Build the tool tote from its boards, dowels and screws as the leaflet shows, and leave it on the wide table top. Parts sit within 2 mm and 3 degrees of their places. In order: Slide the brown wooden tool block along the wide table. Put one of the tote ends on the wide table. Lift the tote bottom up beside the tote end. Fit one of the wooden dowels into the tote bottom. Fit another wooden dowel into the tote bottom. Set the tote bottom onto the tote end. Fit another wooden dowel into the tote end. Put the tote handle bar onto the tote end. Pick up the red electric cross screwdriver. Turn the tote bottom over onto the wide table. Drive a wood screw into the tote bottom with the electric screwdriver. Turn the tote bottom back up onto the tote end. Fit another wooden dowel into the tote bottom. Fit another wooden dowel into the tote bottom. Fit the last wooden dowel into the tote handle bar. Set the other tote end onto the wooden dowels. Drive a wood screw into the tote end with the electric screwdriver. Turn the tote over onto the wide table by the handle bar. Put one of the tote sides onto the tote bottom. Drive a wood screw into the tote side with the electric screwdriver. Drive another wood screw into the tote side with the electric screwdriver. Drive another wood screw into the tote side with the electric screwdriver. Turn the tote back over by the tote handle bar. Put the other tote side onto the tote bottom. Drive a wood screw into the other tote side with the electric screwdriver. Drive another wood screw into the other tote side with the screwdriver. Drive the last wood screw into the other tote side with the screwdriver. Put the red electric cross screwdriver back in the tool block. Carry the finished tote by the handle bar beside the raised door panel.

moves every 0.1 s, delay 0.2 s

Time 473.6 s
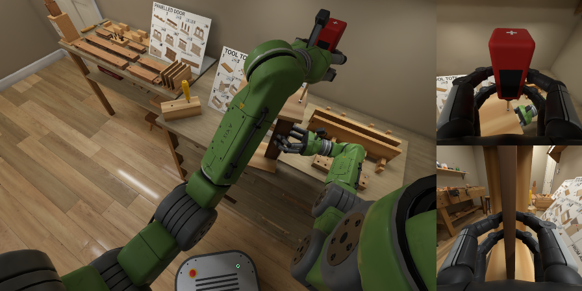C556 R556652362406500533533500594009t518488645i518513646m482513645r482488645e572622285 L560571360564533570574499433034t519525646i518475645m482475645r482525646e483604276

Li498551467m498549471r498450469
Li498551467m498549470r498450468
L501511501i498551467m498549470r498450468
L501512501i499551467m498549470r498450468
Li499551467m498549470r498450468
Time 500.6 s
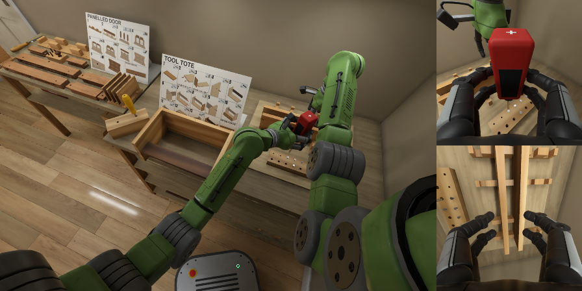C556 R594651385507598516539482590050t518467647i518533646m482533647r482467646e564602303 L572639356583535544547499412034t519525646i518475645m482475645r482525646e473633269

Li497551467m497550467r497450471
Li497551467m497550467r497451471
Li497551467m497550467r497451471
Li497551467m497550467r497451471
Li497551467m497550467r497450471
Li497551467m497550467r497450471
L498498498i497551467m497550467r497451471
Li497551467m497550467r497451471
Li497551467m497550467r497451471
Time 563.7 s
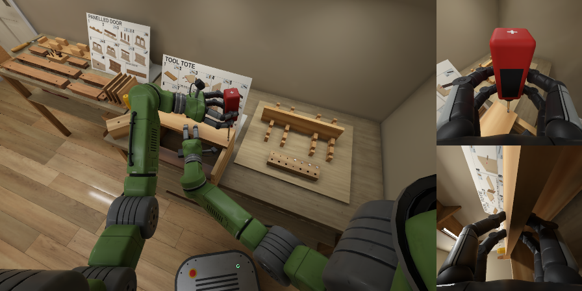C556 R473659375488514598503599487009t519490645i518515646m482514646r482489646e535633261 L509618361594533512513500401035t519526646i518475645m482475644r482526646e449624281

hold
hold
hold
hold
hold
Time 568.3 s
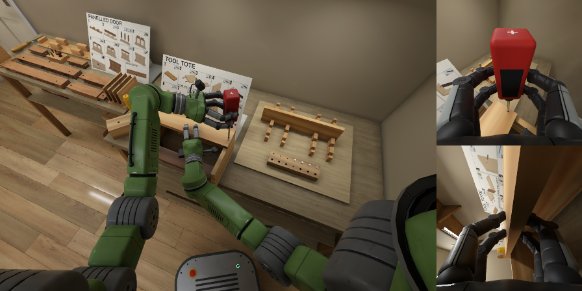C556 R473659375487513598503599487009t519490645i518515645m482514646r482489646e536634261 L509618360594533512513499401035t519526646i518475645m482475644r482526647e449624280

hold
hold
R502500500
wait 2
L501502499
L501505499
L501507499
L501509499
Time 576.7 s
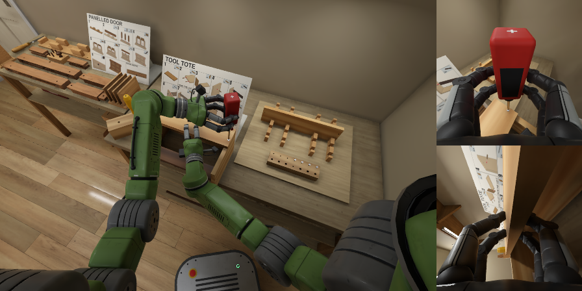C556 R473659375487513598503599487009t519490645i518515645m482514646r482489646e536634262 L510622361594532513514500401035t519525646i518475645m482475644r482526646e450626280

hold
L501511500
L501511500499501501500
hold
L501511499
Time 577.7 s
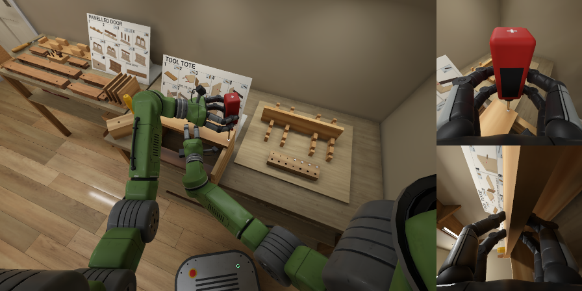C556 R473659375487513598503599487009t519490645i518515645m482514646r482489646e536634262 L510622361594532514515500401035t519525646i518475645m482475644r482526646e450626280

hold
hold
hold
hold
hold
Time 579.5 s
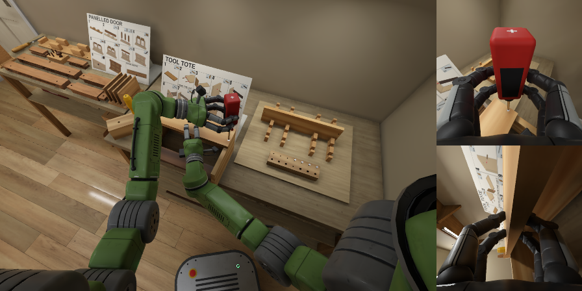C556 R473659375487513598503599487009t519490645i518515645m482514646r482489646e536634262 L510623361594532514515500401035t519525646i518475645m482475644r482526646e450626279

hold
R500500499t500517492i500472485m500470483r500526486
R500500498500501500500t500501500i500499500m500499500r500501500
Rt500499500i500501500m500501500r500499500
R500499499t500499500i500501500m500501500r500499500
Rt500499499i500501499m500501499r500499499
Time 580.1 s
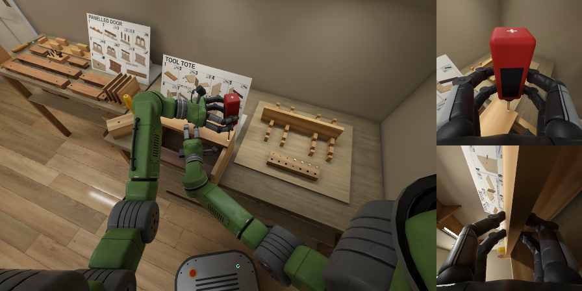C556 R473659375487513598503599487011t519489646i518515646m482515646r482488647e535634262 L510623361594532514515500401035t519525646i518475645m482475644r482526646e449626279

R500499497t500498499i500501499m500501499r500499499
R502497483t500490500i500509500m500508500r500489500
R505495469t500489501i500512501m500511500r500488500
R510491462500501500500i500511501r500491500
R515487463500502500500i500503501m500503500r500496500
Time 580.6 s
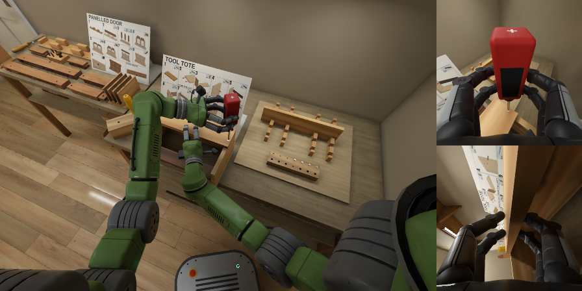C556 R473658372487513598503599487020t519484646i518520646m482519646r482484646e537634260 L510623361594532514515500401035t519525646i518475645m482475644r482526646e450626279

R522481467501504501500i500498500m500499500
R529475471501506501500i500496500 L501511500
R533472472501506501500 L501503500
R535473472501507501500m500499500 L502493500
R537476472502508501500 L505483499
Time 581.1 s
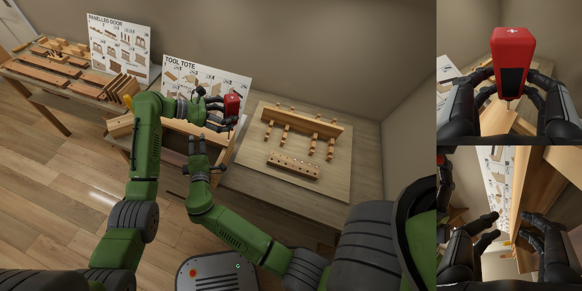C556 R482650353492513599501599487035t519476647i518527647m482526647r482475647e550631249 L510623361594532514515500401035t519525646i518475645m482475644r482526646e449626280

R538479471502509501500 L511477498
R540484469502510500500 L528490495
R542488468502511500500 L544507493
R544495470501511500500 L553517493
R544501473500512500500 L554518494
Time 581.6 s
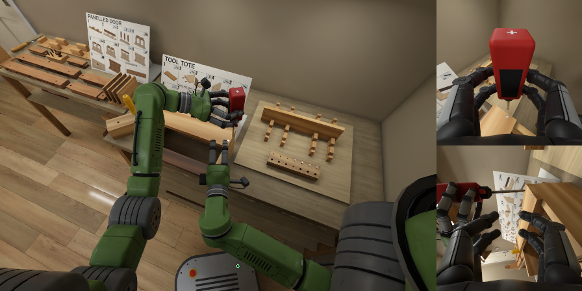C556 R502638337505512599498599488034t519476647i518525647m482525646r482475647e567625239 L516617360593533512514499401035t518525646i518475645m482475645r482525646e452624280

R543507477500513500500 L554518495
R540513482500513500500 L553518494
R536519489500511499500 L552517493
R531524496499509499500 L551517493
R525525501499507499500 L548516494
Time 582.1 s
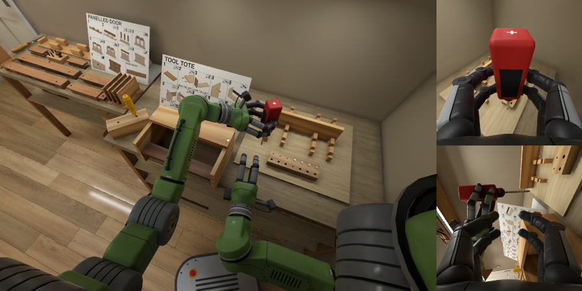C556 R525640324524513596496599488034t519476647i518525647m482525646r482475647e581622238 L544627357593534512513499401034t518525646i518475645m482475645r482525646e461626279

R520524503499506499500 L544514494
R516521504499505499500 L537512495
R513518504499504500500 L532510496
R509513502 L526508497m500549470r500450468
R506509501500501500500 L522506497
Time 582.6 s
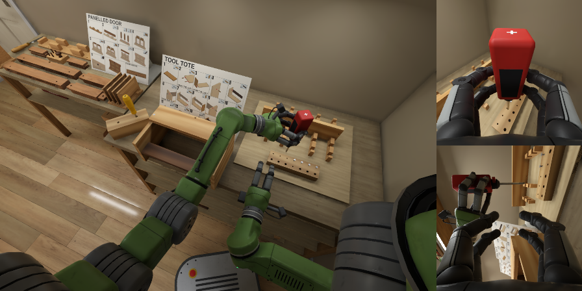C556 R538653325536514592496599487034t519476647i518525647m482525646r482475647e581623232 L569636355593534512513499401034t518525646i518475645m482475645r482525646e472624281

R503504500 L517504497
Re503521496 L511503497
Re504520498 L505500498
Re504521498
Re504521498
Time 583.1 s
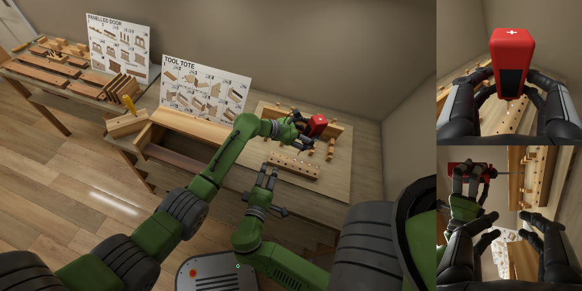C556 R542657326538514591495599487034t519476647i518525647m482525646r482475647e579624229 L580640354594533512513499401034t518525646i518475645m482475645r482525646e478622282

Re504521498 L498499499
Re504520498
Re504520498
Re504521498
Re504521498
R498499499
Re504521499 L498498499
R498499498
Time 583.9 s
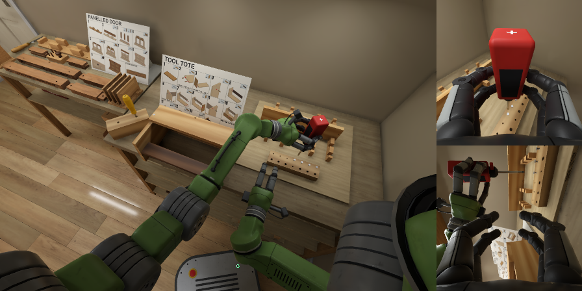C556 R542657326538514591495599487034t519476647i518525647m482525646r482475647e579624229 L581640354593533512513499401034t518525646i518475645m482475645r482525646e478622282

Re504520499
Re503520497
Re503521497
R499500499
hold
L499502498
L498510498
L498515498
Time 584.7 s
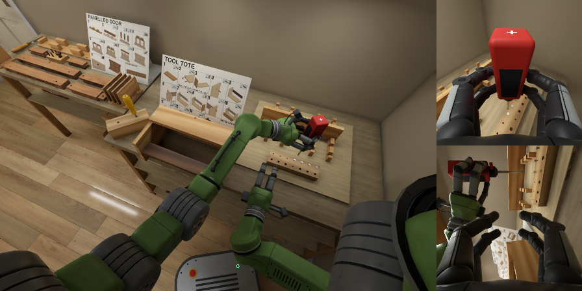C556 R541657326538514591495599487034t519476647i518525647m482525646r482475647e579624230 L580640354593533512513499401034t518525646i518475645m482475645r482525646e478622282

L498514499
L498510499
L498506499
L499504498
L499504498t500462480i499550469m499549470r499450469
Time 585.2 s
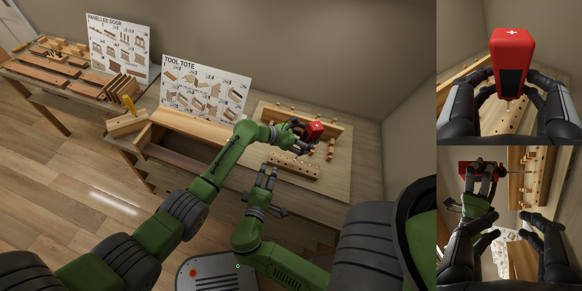C556 R541657326538514591495599487034t519476647i518525647m482525646r482475647e579624230 L580647354594533512513499401034t518525646i518475645m482475645r482525646e478624282

L499504498
hold
hold
hold
hold
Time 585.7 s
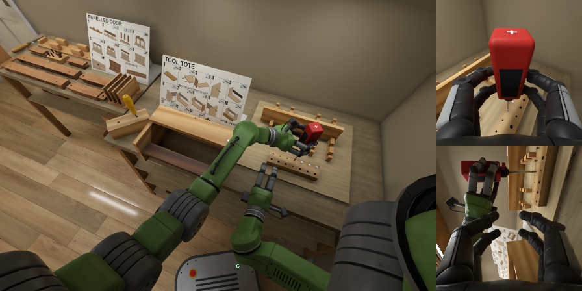C556 R541657326538514591495599487034t519476647i518525647m482525646r482475647e579624230 L580649354594533512513499401035t519525646i518475645m482475645r482526646e478624282

hold
hold
hold
hold
hold
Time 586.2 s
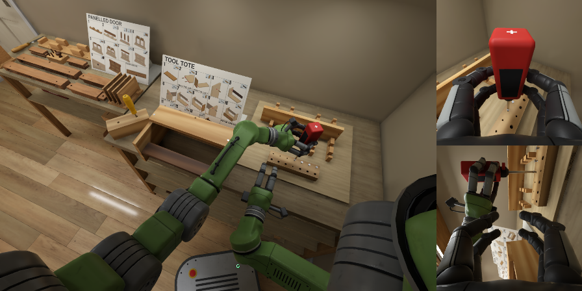C556 R541657326538514591495599487034t519476647i518525647m482525646r482475647e579624230 L580649354594533512514499401035t519525646i518475645m482475645r482526646e478624282

hold
hold
hold
hold
hold
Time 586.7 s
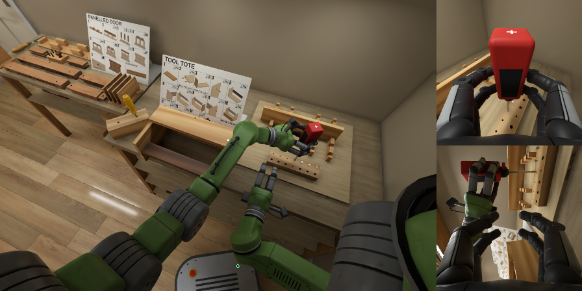C556 R541657326538514591495599487034t519476647i518525647m482525646r482475647e579624230 L580649354594533512514499401035t519525646i518475645m482475645r482526646e478624282

hold
hold
hold
L499493499
L499485499
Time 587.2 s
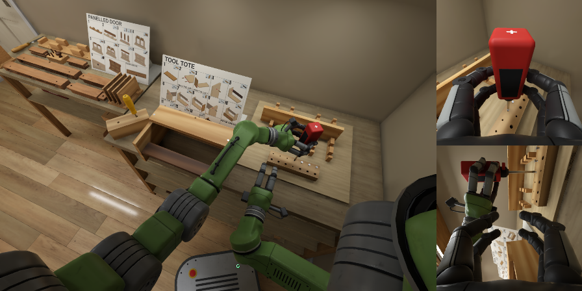C556 R541657326538514591495599487034t519476647i518525647m482525646r482475647e579624230 L580649354594533512514499401035t519525646i518475645m482475645r482526646e478624282

L499478499
L499476499
L497472499
L494469502499500500500
L481470509494500503500i499550469m499549469r499450469
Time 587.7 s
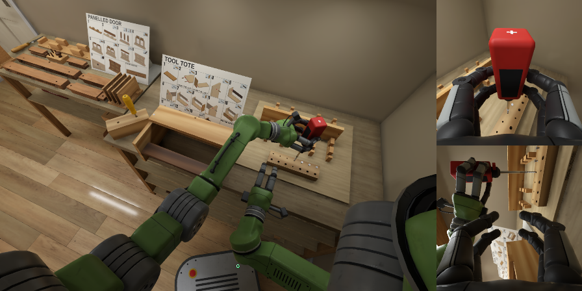C556 R541657326538514591495599487034t519476647i518525647m482525646r482475647e579624230 L580641354593534512513499401035t519525646i518475645m482475645r482526646e478623282

L468473517488501506500
L458476522484501507500
L454479523484500507500
L453480520485500505500
L452479518486500502500
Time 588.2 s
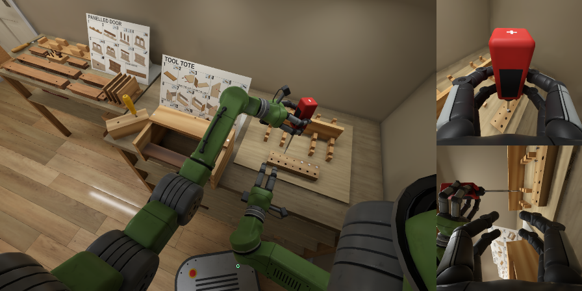C556 R541657326538514591495599487034t519476647i518525647m482525646r482475647e579624230 L566627361590543505514482403035t519525646i518475645m482475645r482526646e475615289

L451478516487500500500
L450477516489499500500
L450477516493499499500
L450477516497500497500
L450477516499500495500
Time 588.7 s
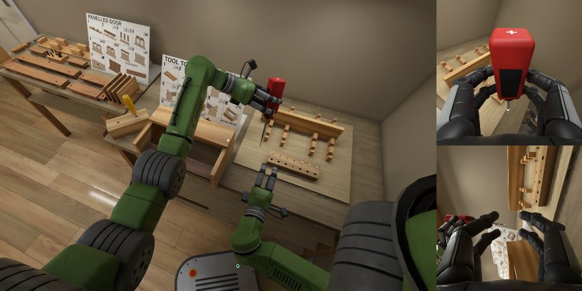C556 R541657326538514591495599487034t519476647i518525647m482525646r482475647e579624230 L541617371589545497516461409034t519525646i518475645m482475645r482526646e466605299

L450477517500500495500
L450480516504499495500
L449482515509499496500
L448485514512500496500
L449488513512500497500
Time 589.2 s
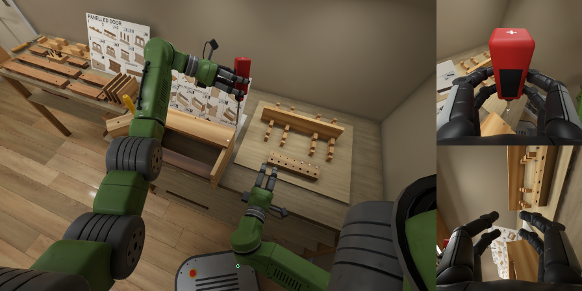C556 R542657326538514591495599487034t519476647i518525647m482525646r482475647e580624229 L515606380593538499514462408034t519525646i518475645m482475645r482526646e453598305

L451494510513500498500
L456498507513500500500
L461501505512500501500
L466501504511500501500
L472502503509500500500
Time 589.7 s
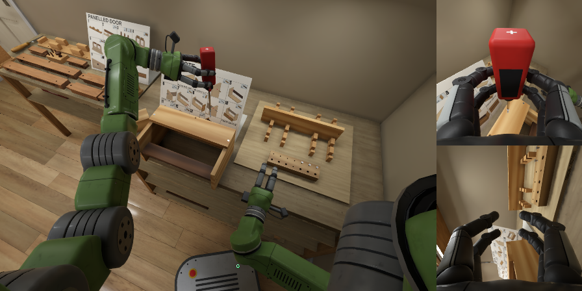C556 R542657326538514591495599487034t519476647i518525647m482525646r482475647e580624229 L490603387594534507513484402034t519525646i518475645m482475645r482526646e441596307

L477502502507500500500
L483501501506500500500
L488500500504500501500
L494499499502500501500
Li499550469m499550468r499450469
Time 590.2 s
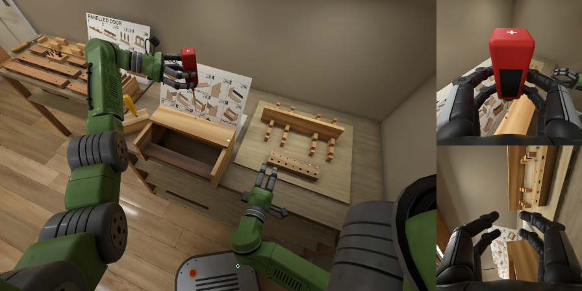C556 R542657326538514591495599487034t519476647i518525647m482525646r482475647e580624229 L477604389594533512513498401034t519525646i518475645m482475645r482526646e434596307

Li499550469m499550468r499450469
Li499550469m499549468r499450469
Li499550469m499549468r499450469
Li499550469m499549468r499450469
Li499550469m499549468r499450469
Li499550469m499549468r499450469
Li499550469m499550468r499450469
L501499498i499550469m499550468r499450469
Li499550469m499550468r499450469
Li499550469m499549468r499450469
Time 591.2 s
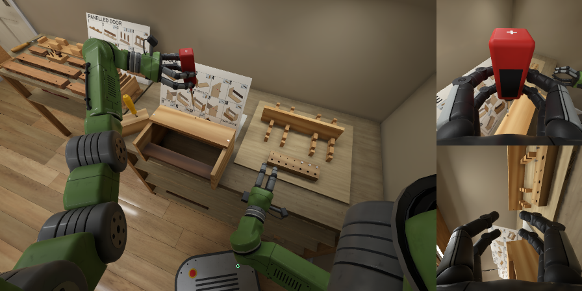C556 R542657326538514591495599487034t519476647i518525647m482525646r482475647e580624229 L476604389593534512513499401034t519525646i518475645m482475645r482526646e433596307

Li499550469m499550468r499450469
Li499550469m499550468r499450469
L500504498i499550469m499550468r499450469
L500514498i499550469m499550468r499450469
L500520499500500499500i499550469m499550468r499450469
L500518499i499550469m499550468r499450469
L499514499i499550469m499550468r499450469
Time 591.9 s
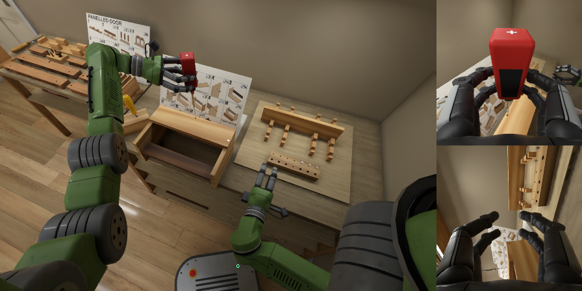C556 R542657326538514591495599487034t519476647i518525647m482525646r482475647e580624229 L476609389593533512513499401034t519525646i518475645m482475645r482526646e433597307

L500511498i499550469m499550468r499450470
L500509498i499550469m499550468r499450470
L500508498i499550469m499550468r499450470
L500507498i499550469m499550468r499450469
L500506499i499550469m499550468r499450469
